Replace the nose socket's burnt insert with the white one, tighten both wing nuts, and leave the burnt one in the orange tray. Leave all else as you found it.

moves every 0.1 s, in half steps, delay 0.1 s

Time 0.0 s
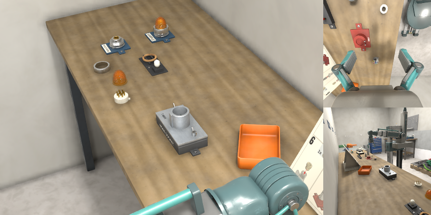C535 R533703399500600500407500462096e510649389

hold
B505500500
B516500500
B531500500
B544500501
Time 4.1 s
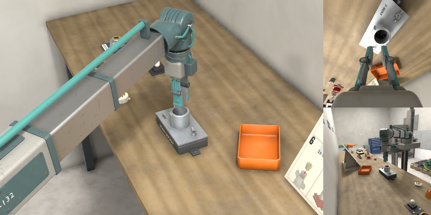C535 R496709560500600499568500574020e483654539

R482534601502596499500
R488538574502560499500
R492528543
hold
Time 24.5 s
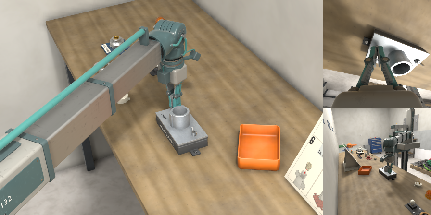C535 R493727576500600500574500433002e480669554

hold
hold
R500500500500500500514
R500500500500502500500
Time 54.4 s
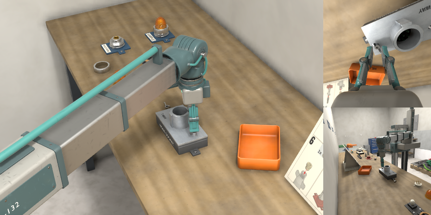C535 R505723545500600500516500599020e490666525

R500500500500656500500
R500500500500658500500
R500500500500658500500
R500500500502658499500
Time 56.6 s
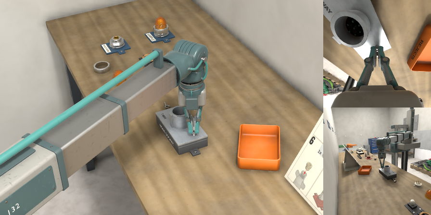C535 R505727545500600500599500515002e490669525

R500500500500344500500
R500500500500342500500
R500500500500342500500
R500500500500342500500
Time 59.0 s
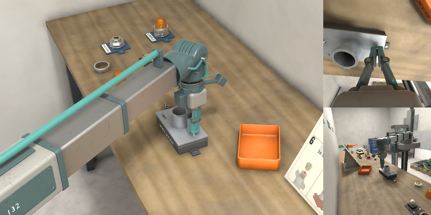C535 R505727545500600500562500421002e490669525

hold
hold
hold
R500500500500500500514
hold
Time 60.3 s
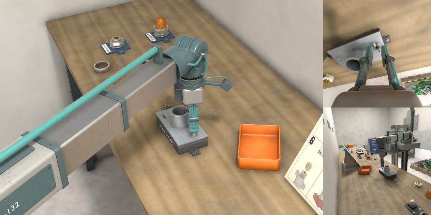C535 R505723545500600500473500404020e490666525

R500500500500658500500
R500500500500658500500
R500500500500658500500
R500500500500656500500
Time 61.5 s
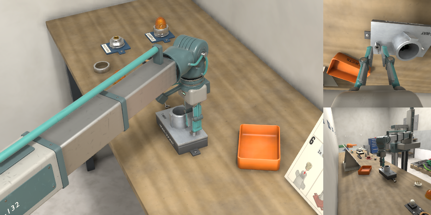C535 R505723545500600500483500598020e490666525

R500500500500656500500
R500500500500658500500
R500500500500658500500
R500500500500658500500
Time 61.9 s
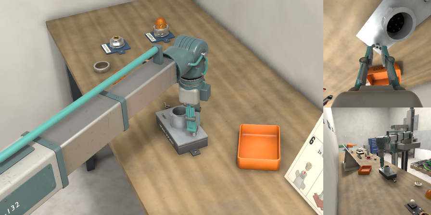C535 R505723545500600500557500582020e490666525

R500500500500658500500
R500500500500656500500
R500500500500656500500
R500502500500648500500
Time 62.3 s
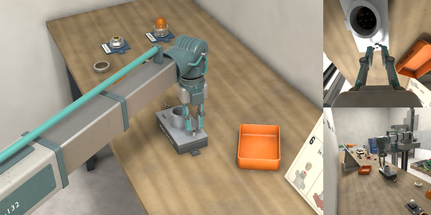C535 R505723545500600500600500506020e490666525

R500512500500608500500
R500522500500560500500
R500520500
R500512500
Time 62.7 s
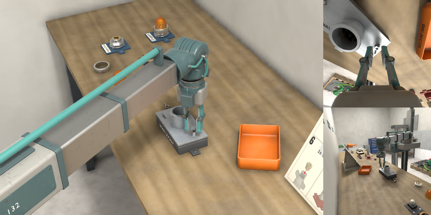C535 R505726545500600500592500460020e490668525

hold
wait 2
R500500500500498500480
hold
R500500500500496500500
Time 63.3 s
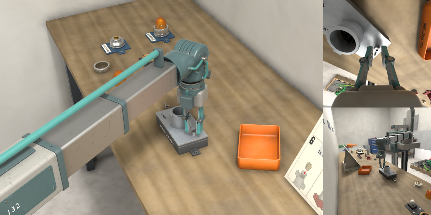C535 R505726545500600500592500460019e490669525

R500500500500488500500
R500500500500446500500
R500500500500400500500
R500500500500366500500
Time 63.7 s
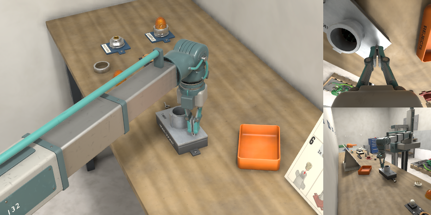C535 R505726545500600500599500484003e490669525

R500500500500352500500
R500500500500346500500
R500500500500344500500
R500500500500342500500
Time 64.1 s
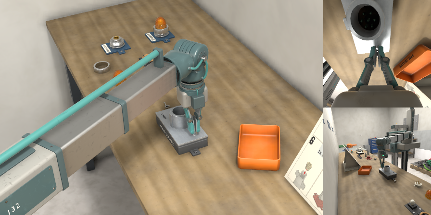C535 R505726545500600500576500565002e490669525

R500500500500342500500
R500500500500342500500
R500500500500344500500
R500500500500344500500
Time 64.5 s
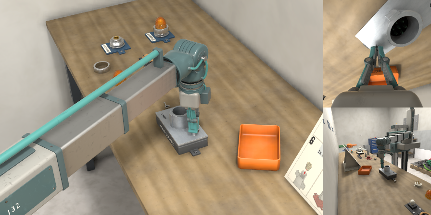C535 R505726545500600500497500600002e490669525

R500500500500344500500
R500500500500342500500
R500500500500342500500
R500500500500342500500
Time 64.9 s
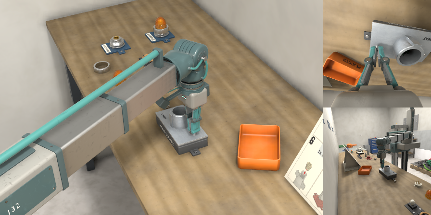C535 R505726545500600500420500560002e490669525

R500500500500344500500
R500500500500344500500
R500500500500344500500
R500500500500342500500
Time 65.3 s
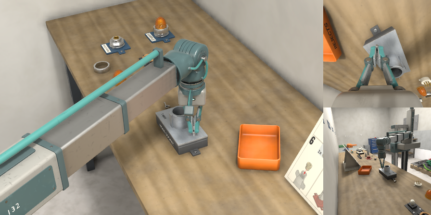C535 R505726545500600500401500487002e490669525

R500500500500342500500
R500500500500342500500
R500500500500344500500
R500500500500344500500
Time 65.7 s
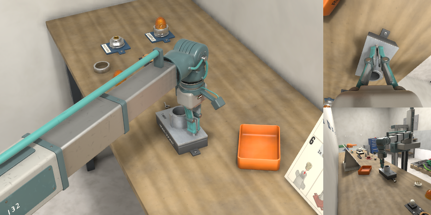C535 R505726545500600500459500409002e490669525

R500500500500344500500
R500500500500342500500
R500500500500350500500
R500500500500392500500
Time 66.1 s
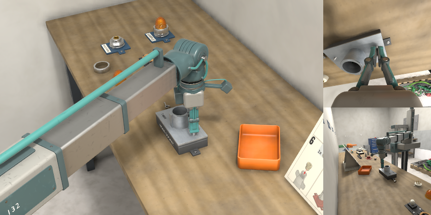C535 R505726545500600500544500410002e490668525

hold
hold
R500502500500492500500
hold
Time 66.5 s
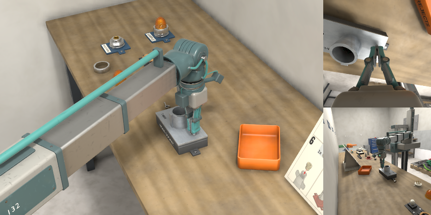C535 R505726545500600500565500424002e490668525

hold
hold
R500502500500502500514
hold
hold
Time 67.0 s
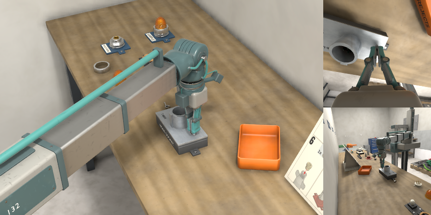C535 R505726545500600500566500425003e490669525

R500498500500510500500
R500488500500552500500
R500476500500598500500
R500478500500634500500
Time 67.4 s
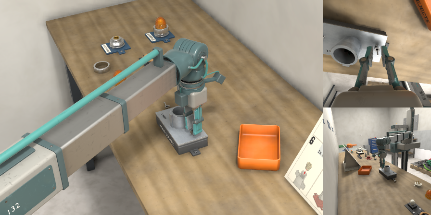C535 R505725545500600500546500411020e490667525

R500486500500650500500
R500496500500656500500
R500498500500656500500
R500500500500656500500
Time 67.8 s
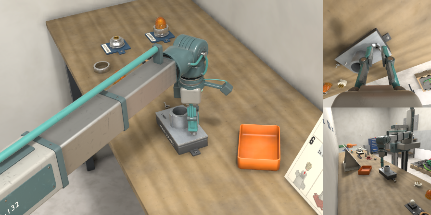C535 R505723545500600500452500412020e490666525

R500500500500656500500
R500500500500658500500
R500500500500658500500
R500500500500658500500
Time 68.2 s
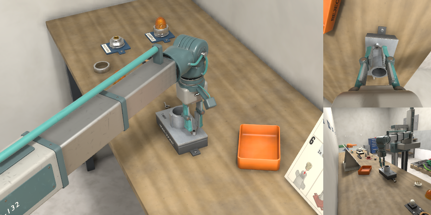C535 R505723545500600500404500472020e490666525

R500502500500648500500
R500512500500608500500
R500522500
R500520500
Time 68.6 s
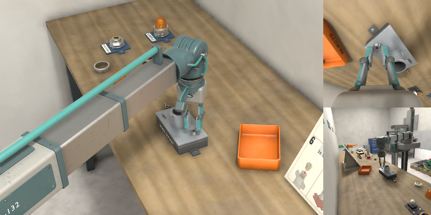C535 R505725545500600500408500539020e490667525

hold
R500504500500502500500
R500502500
hold
hold
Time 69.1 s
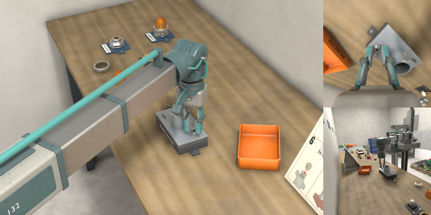C535 R505726545500600500408500540020e490668525

hold
R500500500500498500480
hold
R500500500500496500500
R500500500500490500500
R500500500500458500500
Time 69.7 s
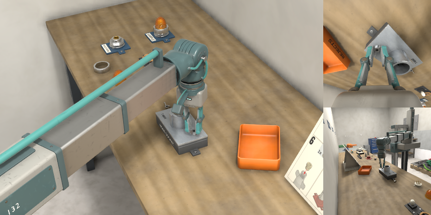C535 R505726545500600500408500538003e490669525

R500498500500424500500
R500498500500398500500
R500496500500388500500
R500496500500384500500
